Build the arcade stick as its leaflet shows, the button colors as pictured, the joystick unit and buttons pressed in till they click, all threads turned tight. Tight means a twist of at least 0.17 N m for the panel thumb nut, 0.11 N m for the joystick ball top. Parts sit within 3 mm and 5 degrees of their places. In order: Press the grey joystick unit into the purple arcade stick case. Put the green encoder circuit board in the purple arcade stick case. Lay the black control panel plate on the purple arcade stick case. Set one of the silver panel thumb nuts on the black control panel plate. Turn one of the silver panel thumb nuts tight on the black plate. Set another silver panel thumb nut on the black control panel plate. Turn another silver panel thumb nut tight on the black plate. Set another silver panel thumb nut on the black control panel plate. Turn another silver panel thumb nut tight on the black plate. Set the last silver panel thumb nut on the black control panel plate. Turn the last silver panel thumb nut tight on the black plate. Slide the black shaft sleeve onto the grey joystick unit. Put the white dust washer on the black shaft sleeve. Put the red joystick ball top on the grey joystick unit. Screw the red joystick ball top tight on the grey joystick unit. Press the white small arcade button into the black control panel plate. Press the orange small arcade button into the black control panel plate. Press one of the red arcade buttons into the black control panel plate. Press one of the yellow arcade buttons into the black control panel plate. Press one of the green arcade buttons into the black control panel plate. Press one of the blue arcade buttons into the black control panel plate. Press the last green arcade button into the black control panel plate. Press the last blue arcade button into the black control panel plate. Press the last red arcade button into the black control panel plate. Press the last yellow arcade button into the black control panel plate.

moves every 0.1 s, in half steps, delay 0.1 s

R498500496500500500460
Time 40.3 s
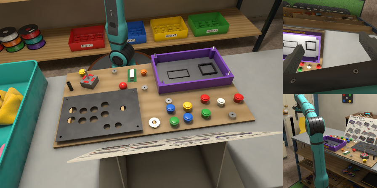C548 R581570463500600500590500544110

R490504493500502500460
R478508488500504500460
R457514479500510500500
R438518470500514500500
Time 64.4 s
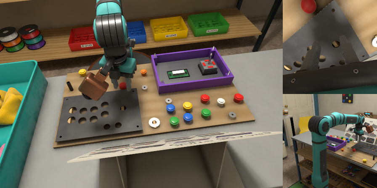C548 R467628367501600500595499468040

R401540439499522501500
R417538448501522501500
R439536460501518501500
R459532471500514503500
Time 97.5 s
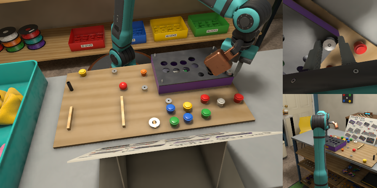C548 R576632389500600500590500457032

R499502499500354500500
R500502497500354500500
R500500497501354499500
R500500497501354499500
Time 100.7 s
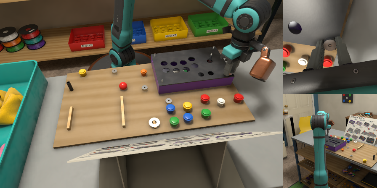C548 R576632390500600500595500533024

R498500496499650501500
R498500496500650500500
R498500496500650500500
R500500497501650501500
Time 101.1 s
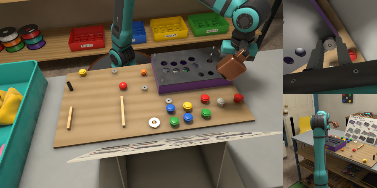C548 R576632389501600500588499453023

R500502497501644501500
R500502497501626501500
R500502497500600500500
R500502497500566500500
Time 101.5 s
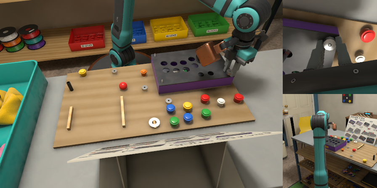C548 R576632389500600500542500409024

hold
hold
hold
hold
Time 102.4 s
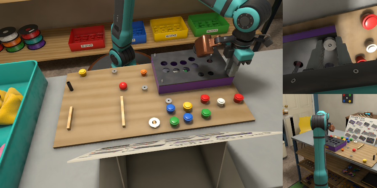C548 R576632389500600499502499400024

R498502496501598499500
R498502496501586499500
R498502496501560499500
R500502497500534500500
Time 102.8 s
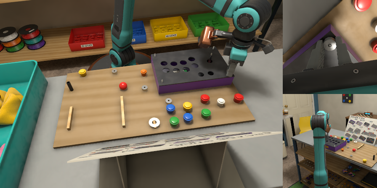C548 R576632389500600500457500410024

hold
hold
hold
hold
R498502496500502500510
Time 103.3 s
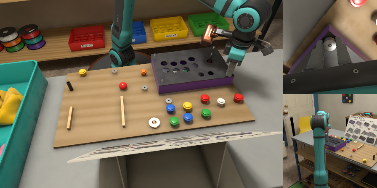C548 R576632389500600500452500412024

hold
hold
hold
R499500499
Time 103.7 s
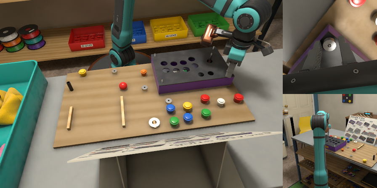C548 R576632389500600500451500413034

hold
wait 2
R500488497
R497474497500498500500
R490460493500484500500
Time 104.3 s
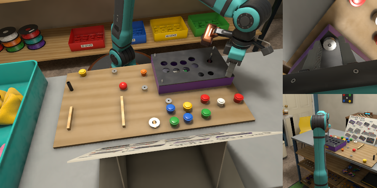C548 R576632389500600500451500413034

R477456490500464500500
R455460481500434500500
R432468473500408500503
R408478464501390501500
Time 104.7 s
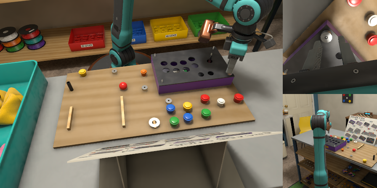C548 R572624388500600499471499404034

R391488459501382501500
R381500455500380500500
R378508453500378500500
R375514453500378500500
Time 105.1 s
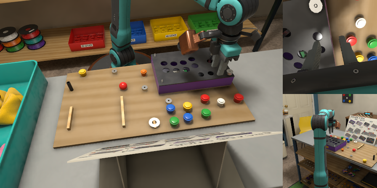C548 R558622383500600500526500404037

R375520453499378501500
R375526453499378501500
R376532454499378501500
R383538455499378501500
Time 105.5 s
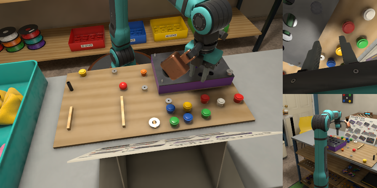C548 R538624376500600501580500441037

R392542458500380500500
R409546466500380500500
R428548472500382500500
R452544481499400499500
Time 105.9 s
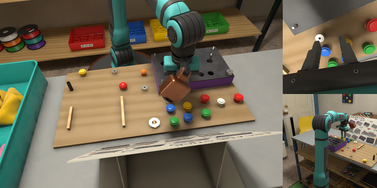C548 R520631369500600501599500511037

R471538487499422499500
R484526494500452500500
R491514495
hold
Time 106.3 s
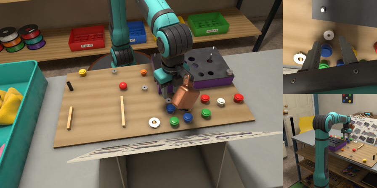C548 R515636367500600500586500550037

hold
hold
hold
R501516499
R500528500
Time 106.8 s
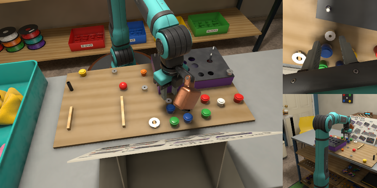C548 R515637367500600500585500552037

R500544500
R499552499
R500550497
R500540497
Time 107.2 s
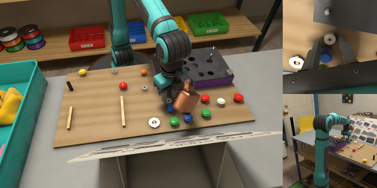C548 R515643367500600501585500552037

R500526497
R499514499
hold
hold
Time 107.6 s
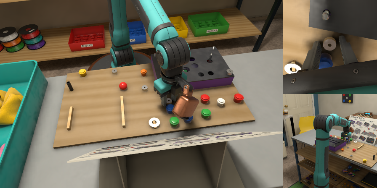C548 R515647367500600500585500552037

hold
R500502497500500500474
hold
hold
hold
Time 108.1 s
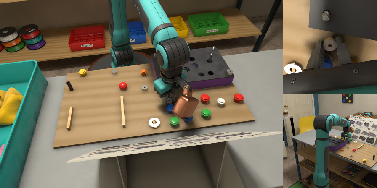C548 R515647367500600500585500552024

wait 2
R499488499500496500500
R499474499500486500500
R497452500500458500500
R497434506500430500500
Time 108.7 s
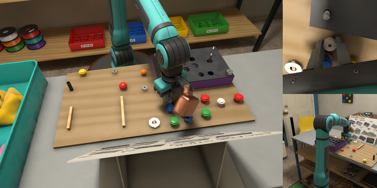C548 R515645367500600500583500555024

R496416516501404499500
R494402530501390499500
R489400550501382499500
R485404570501378499500
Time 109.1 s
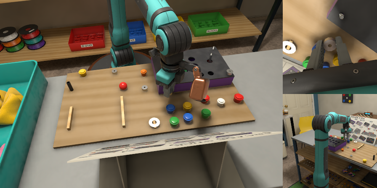C548 R514631371500600500546500589024

R481422591500378500500
R478440607501376501500
R475464619501376501500
R476482624503376500500
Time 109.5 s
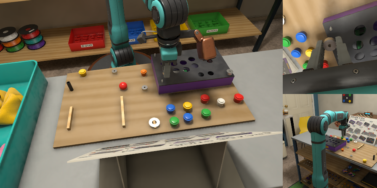C548 R512619385500600499480501598024

R474500626503378500500
R474514626503378500500
R477528620503378500500
R478536610503376500500
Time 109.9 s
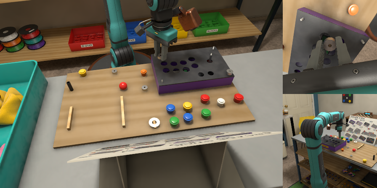C548 R508618405500600499423501564024

R480542593501376501500
R483542574501380501500
R489540553501400501500
R493534531503422500500
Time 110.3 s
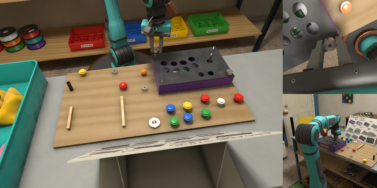C548 R505623419500600499400500510024

R496524516503452500500
hold
hold
hold
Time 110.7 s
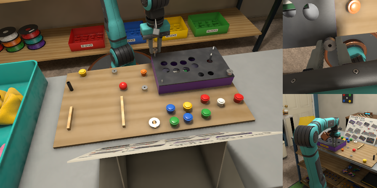C548 R504627423500600500403500475024

hold
hold
R499508499
R499514499
R500518497
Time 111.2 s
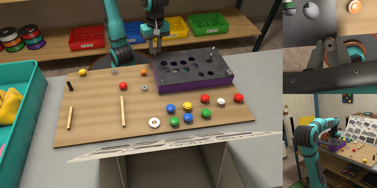C548 R504628423500600500403500475024

R500520497
R500520497
R499520499
hold
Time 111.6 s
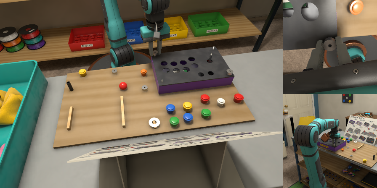C548 R505631423500600500403500475024

hold
R498504496
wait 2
R498504496500522500500
R498504496500548500500
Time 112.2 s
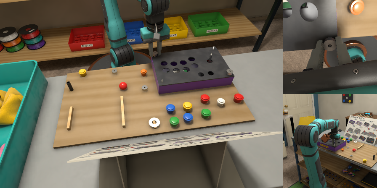C548 R504632423500600500403500475024

R498504496500586500500
R498504496499616501500
R498504496499636501500
R498504496499646501500
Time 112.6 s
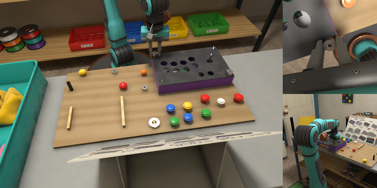C548 R504632423500600500402500521024

R500504497500650500500
R500504497500652500500
R500504497500652500500
R498504496499652501500
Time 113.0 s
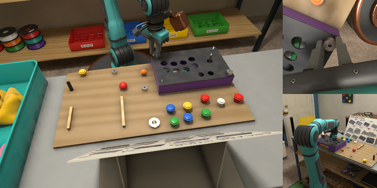C548 R504632423500600501448499585024

R498504496499652501500
R498504496499652501500
R498504496499652501500
R498504496499652501500
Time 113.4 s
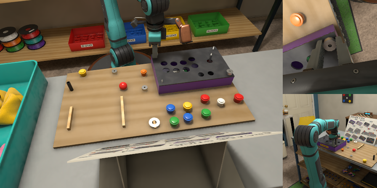C548 R504632423500600501527499596024

R498504496499652501500
R498504496499652501500
R498504496499652501500
R498504496499652501500
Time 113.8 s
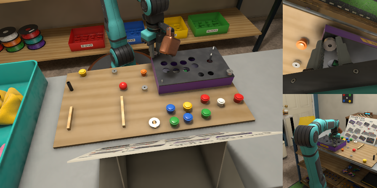C548 R504632423500600501584499554024

R498504496499652501500
R498504496499652501500
R498504496501652501500
R498502496501652501500
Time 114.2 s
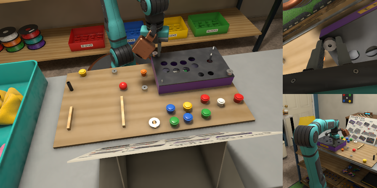C548 R504632423501600500597499475024

R498502496501652501500
R498502496501652501500
R498502496501652501500
R498502496501652501500
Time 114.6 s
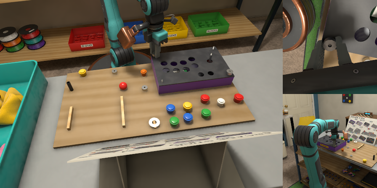C548 R504632423501600500538499407024

R498502496501652501500
R498502496501648501500
R498502496500628500500
R498502496500598500500
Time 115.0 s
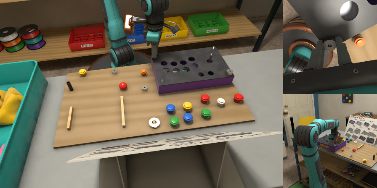C548 R504632423500600499468499405024

R498502496500542500500
R498502496500486500510
R498502496501430499509
R500502497501390499500
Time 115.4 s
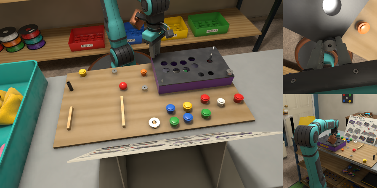C548 R504632423500600499438499422032

R500502497500366500500
R500502497500356500500
R499502499500350500500
R499502499500350500500
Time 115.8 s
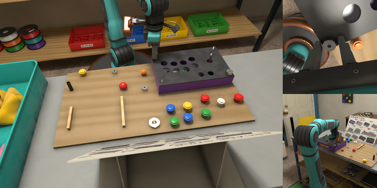C548 R504632423500600500497500400033

R499500499500350500500
R500500497500350500500
R500502497499350499500
R500502497499350499500
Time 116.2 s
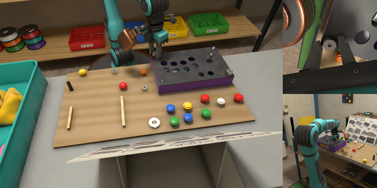C548 R504632423500600501578500438033

R499502499499350499500
R499502499500350500500
R497502497500350500500
R498502496500350500500
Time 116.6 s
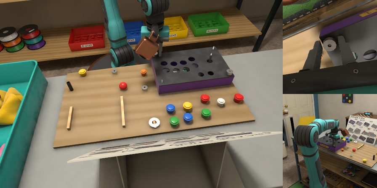C548 R505632423500600500600500505033

R498500496501350499500
R500500497501350499500
R500502497501350499500
R499502499501348499500
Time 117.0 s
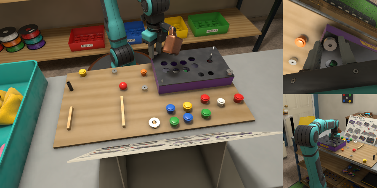C548 R504632423499600500556500583033

R499502499501348499500
R499502499501350499500
R500502497501350499500
R498502496500350500500
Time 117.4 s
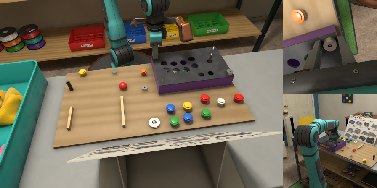C548 R504632423500600500487500599033

R498502496500350500500
R500500497500350500500
R500500497501350501500
R500502497501354501500
